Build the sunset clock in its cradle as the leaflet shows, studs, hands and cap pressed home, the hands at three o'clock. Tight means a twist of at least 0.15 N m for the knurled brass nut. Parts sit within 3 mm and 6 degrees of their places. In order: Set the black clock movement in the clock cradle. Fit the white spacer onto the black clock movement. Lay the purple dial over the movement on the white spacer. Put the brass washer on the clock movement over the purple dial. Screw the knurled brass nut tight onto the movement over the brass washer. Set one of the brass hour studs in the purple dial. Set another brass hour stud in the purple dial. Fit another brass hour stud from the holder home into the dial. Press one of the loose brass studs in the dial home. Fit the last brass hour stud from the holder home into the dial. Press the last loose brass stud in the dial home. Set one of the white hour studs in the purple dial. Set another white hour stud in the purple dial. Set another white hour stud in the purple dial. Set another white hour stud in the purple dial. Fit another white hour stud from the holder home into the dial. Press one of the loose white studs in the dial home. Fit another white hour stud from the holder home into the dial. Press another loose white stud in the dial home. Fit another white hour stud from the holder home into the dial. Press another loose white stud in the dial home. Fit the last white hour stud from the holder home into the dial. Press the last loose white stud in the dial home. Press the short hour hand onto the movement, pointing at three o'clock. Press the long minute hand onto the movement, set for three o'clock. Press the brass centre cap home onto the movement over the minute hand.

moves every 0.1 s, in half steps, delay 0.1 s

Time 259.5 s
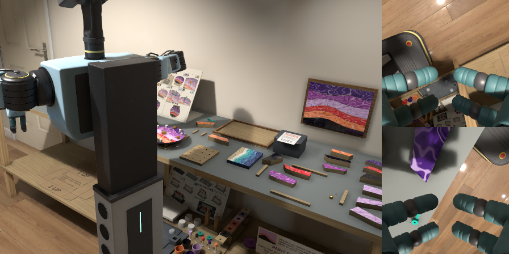C522 R415645615495600500487499401014t519485609i519515609m481515609r481485609e496571619 L330636552500600501451499587014t519515609i519485609m481485609r481515609e312563476

R649508556502516503500 L471470398497460500500e508490397
R655508541502516503500e619488386 L476476415497466500500
R658508529502516503500e606490373 L480482436499474498500
R658508516502516503500e593490366 L489490463
R657508509501516502500e574488365 L495496481497494500500
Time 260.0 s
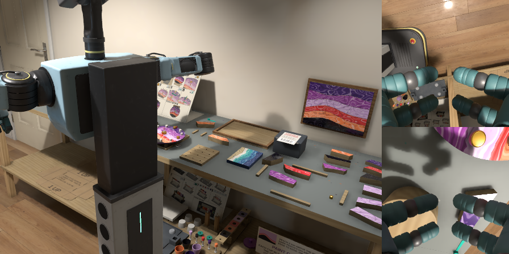C522 R449646626491600502475499403014t519485609i519515609m481515609r481485609e523569593 L324630533500600501430499571014t519515609i519485609m481485609r481515609e314562457

R660510509501516502500
R659510514501516502500
R659508527501516502500e524486407 L500500500
R653508542504516502500e512500437
R645508561504516502500e505510471
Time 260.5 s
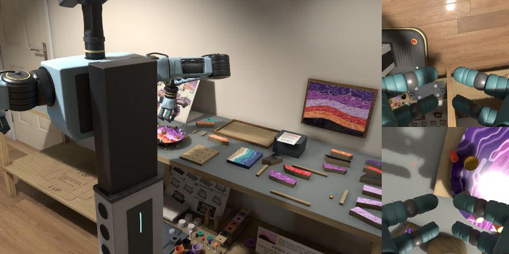C522 R484649630489599503463499407014t519485609i519515609m481515609r481485609e531566569 L324630532500600500429500570014t519515609i519485609m481485609r481515609e314562457

R636508579502516503500e501518507
R622508597502516503500e492520542
R608508614504514502500e485524571
R592508629503514500500e473528592
R579508636503514500500
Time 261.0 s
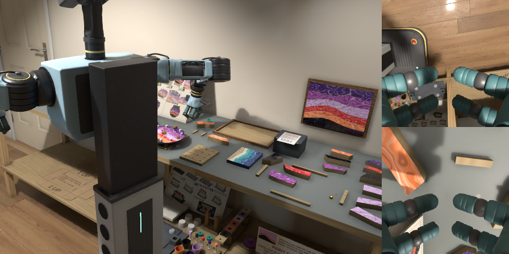C522 R512651650486599506453499412014t519485609i519515609m481515609r481485609e529571578 L324630532500600500429500570014t519515609i519485609m481485609r481515609e314562457

R571510635504516502500
R564512626504516502500
R548514600504512499500
R535510574
R520502545506502495500
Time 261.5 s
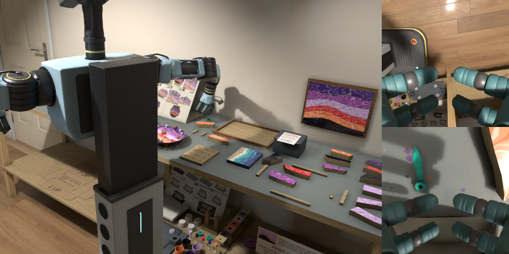C522 R526655676484598507444497417014t519485609i519515609m481515609r481485609e514574604 L324630532500600500429500570014t519515609i519485609m481485609r481515609e314562457

hold
hold
R501498502
hold
hold
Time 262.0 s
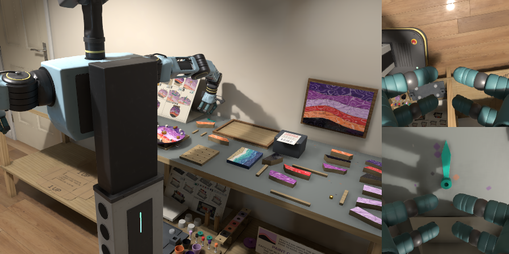C522 R528655680486598510444500417014t519485609i519515609m481515609r481485609e510574608 L324630532500600500429500570014t519515609i519485609m481485609r481515609e314562457

hold
hold
hold
R498496497
R496496495 L499498496
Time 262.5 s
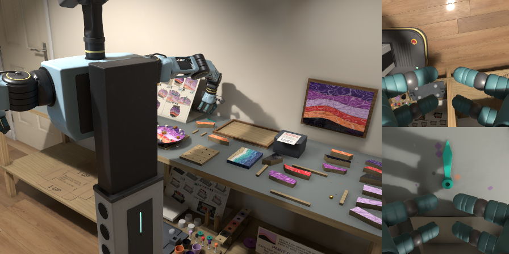C522 R528655681486598510444500417014t519485609i519515609m481515609r481485609e511573608 L324630532500600500429500570014t519515609i519485609m481485609r481515609e314562457

hold
L499500496
hold
hold
R499512496
R498524494
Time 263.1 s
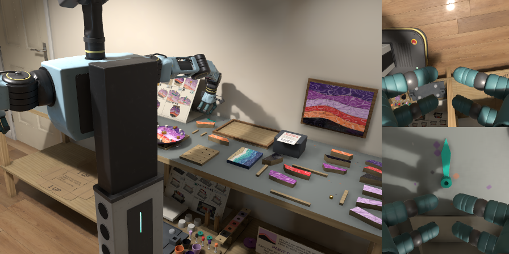C522 R528655680486598510444500417014t519485609i519515609m481515609r481485609e511574608 L323630532500600500429500570014t519515609i519485609m481485609r481515609e314562457

R499530493
R500526497
R500520497
R500516497
hold
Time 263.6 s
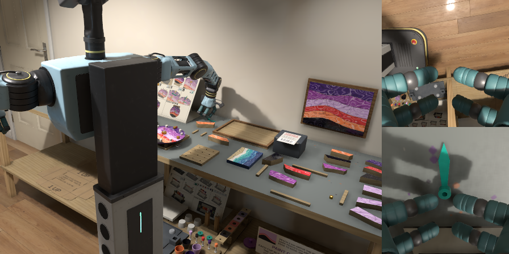C522 R527661680486598510444500417014t519485609i519515609m481515609r481485609e506574612 L323630532500600500429500570014t519515609i519485609m481485609r481515609e314562457

hold
hold
hold
Rt500505500i500495500m500495500r500505500
hold
Rm500495500
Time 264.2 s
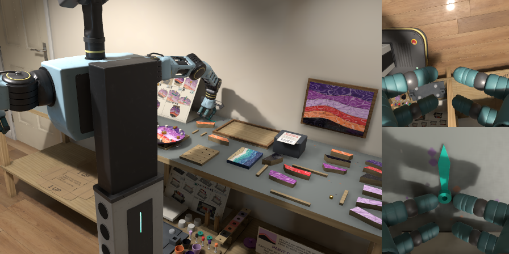C522 R527662680486598510444500417010t519488609i519513609m481513609r481487609e506575612 L323630532500600500429500570014t519515609i519485609m481485609r481515609e314562457

Rt500499500i500501500m500495500r500505500
Ri500501500m500495500r500505500
Rm500495500
Ri500499500m500500499r500501500
Rt500502499i500497498m500498498r500501498
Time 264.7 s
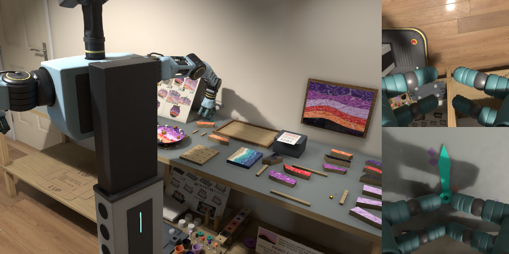C522 R527662680486598510444500417009t519488609i519513609m481507610r481493609e506575612 L324630532500600500429500570014t519515609i519485609m481485609r481515609e314562457

Rt500503499i500496498m500497497r500503498
R500492497i500496498
R499482496r500503498
R497462490498500501500t500502499i500497499m500496498r500503498e541486468
R488442479498498501500t500503498i500496498m500496497r500504497e559480446 Le500498500
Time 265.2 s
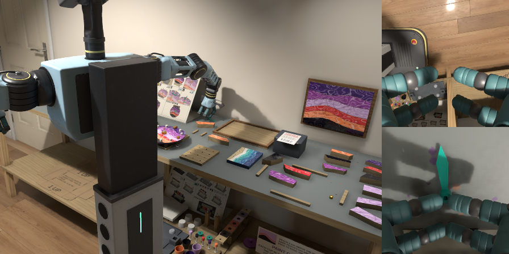C522 R527660680486599509444500417004t519490608i519510608m481506608r481493608e509574609 L323630532500600500429500570014t519515609i519485609m481485609r481515609e314562457

R477424452500490500500m500495497
R463416424500480497500t500504498i500495497r500505497e587462388 Le500500500
R449428397501468494500e577458381 Le500500500
R437450379501462494500i500494496m500495496e559460387
R424470371499458496500r500505497e542462395
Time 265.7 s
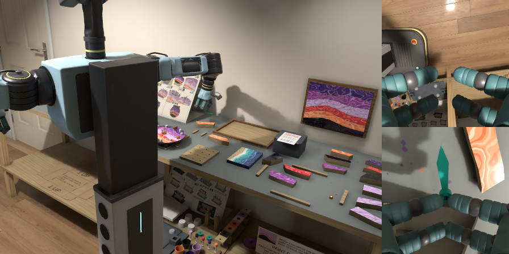C522 R519645663487599508457501410004t519490608i519510608m481505608r481494608e526566586 L324630532500600500429500570014t519515609i519485609m481485609r481515609e314562457

R416480370496458498500e529468408
R405484379495456497500e519470424
R394484388495456497500e509474450
R380484406495454497500e503480475
R366484424496454498500e497486505
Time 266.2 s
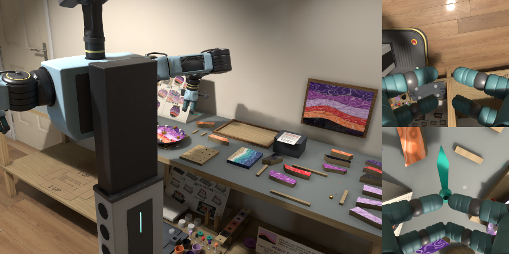C522 R498640638491599503489502401004t519490608i519510608m481505608r481494608e530559570 L323630532500600500429500570014t519515609i519485609m481485609r481515609e314562457

R356484450496454498500e489498544
R351486472496456498500e481510576
R349486492498456497500e469522603
R348486501498458497500
R349484499498456497500
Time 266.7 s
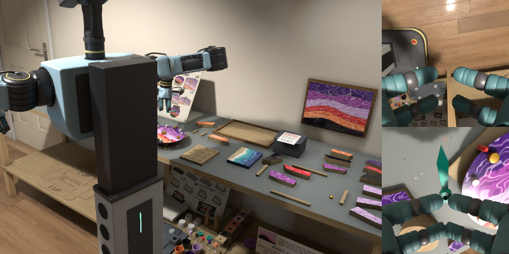C522 R465637633494600500523501403004t519490608i519510608m481505608r481494608e526561587 L323630532500600500429500570014t519515609i519485609m481485609r481515609e314562457

R349484489499456496500
R352484477500458497500
R353484466502462499500
R357484455502464499500
R360484445503464498500
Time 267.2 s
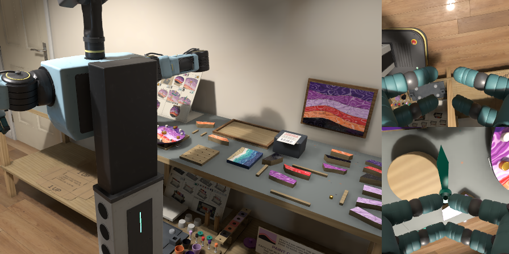C522 R432633629498600498552500414004t519490608i519510608m481505608r481494608e507569611 L323630532500600500429500570014t519515609i519485609m481485609r481515609e314562457

R369484440503464498500
R382484438503466498500e386520559
R408486445502474499500e403510541
R434490458500482500500e429508526
R465494474500490500500
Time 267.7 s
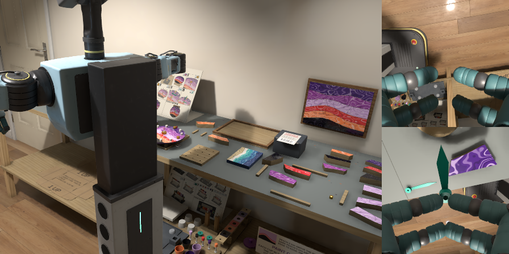C522 R407630617501600500570500428004t519490608i519510608m481505608r481494608e484573624 L323630532500600500429500570014t519515609i519485609m481485609r481515609e314562457

hold
hold
R502500499500500503500
hold
hold
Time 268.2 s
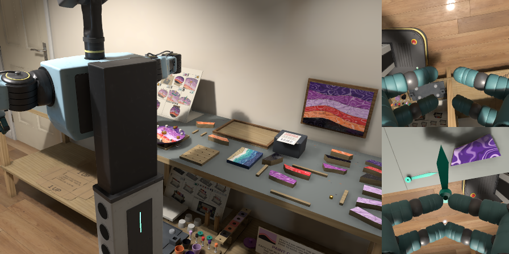C522 R406630616500600500571500430004t519490608i519510608m481505608r481494608e482574624 L323630532500600500429500570014t519515609i519485609m481485609r481515609e314562457

hold
B499501493
B498502481
B497503467
B495503455
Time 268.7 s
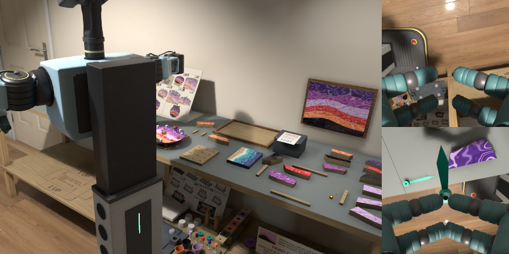C522 R411630616500600500567500426004t519490608i519510608m481505608r481494608e488574621 L325630537500600500433500574014t519515609i519485609m481485609r481515609e312562462

B494504445
B493506437
B493507430
B492507426
B492506425
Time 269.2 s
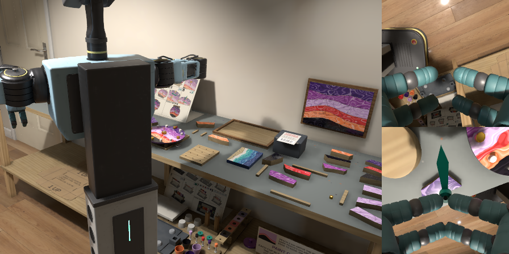C522 R440630613500600500547500412004t519490608i519510608m481505608r481494608e515574599 L336630557500600500453500588014t519515609i519485609m481485609r481515609e306562488

B492506427
B493506431
B494506438
B494505446
B495504457
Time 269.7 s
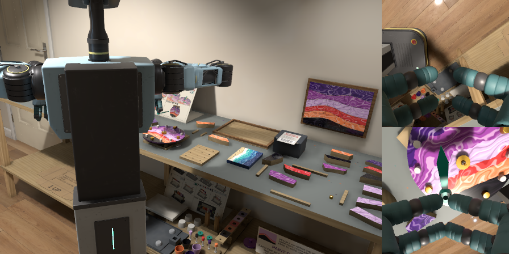C522 R467630604500600500524500403004t519490608i519510608m481505608r481494608e536574571 L353630575500600500476500597014t519515609i519485609m481485609r481515609e306562516

B497502469
L500498497 B498501482
B499500491
B500500490
R500498497 B501499479
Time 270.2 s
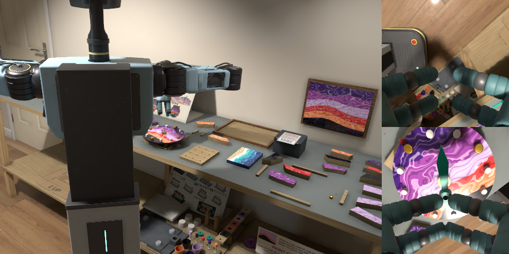C522 R474630600500600500517500401004t519490608i519510608m481505608r481494608e541574562 L359630580500600500483500599014t519515609i519485609m481485609r481515609e308562524

B501497464
B501496452
B500495442
B500495435
B501495429
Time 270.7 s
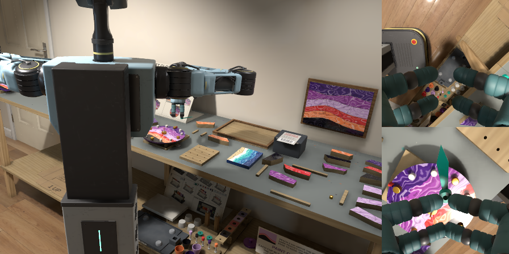C522 R496630591500600500498500400004t519490608i519510608m481505608r481494608e555574541 L379630593500600500502500600014t519515609i519485609m481485609r481515609e318562547

B501494426
B501494425
B501494427
B501495431
B501495438
